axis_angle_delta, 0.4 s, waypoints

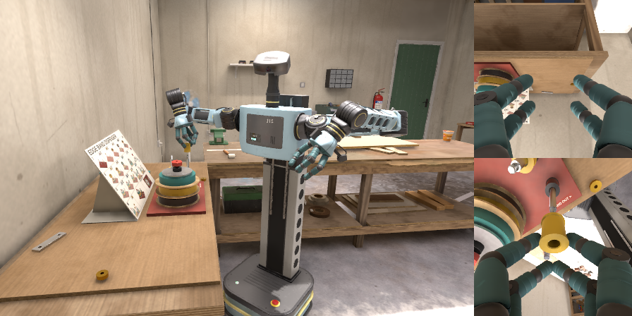R 336 -254 1048, -6 35 -93, -99 -15 0, 24, tips 19 -20 130, 19 21 131, -19 6 127, -19 -7 126. L 434 333 1069, 47 -47 -75, 71 70 0, 46, tips 19 31 131, 19 -31 131, -19 -31 131, -19 31 131. Base. Camera 1209 685 1322, -77 -59 -26, -61 79 2

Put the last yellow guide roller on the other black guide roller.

right position: 0.0 0.0 -5.8; gripper: 1.0; thumb: 0.0 1.3 -0.5; index: 0.0 -2.0 -0.8; middle: 0.0 -0.4 -0.2; ring: 0.0 0.4 -0.2
left position: 0.0 0.0 0.0; gripper: 4.6; thumb: 0.0 0.1 0.0; index: 0.0 0.0 0.0; middle: 0.0 0.0 0.0; ring: 0.0 0.0 0.0
base: 0.0 0.0 0.0
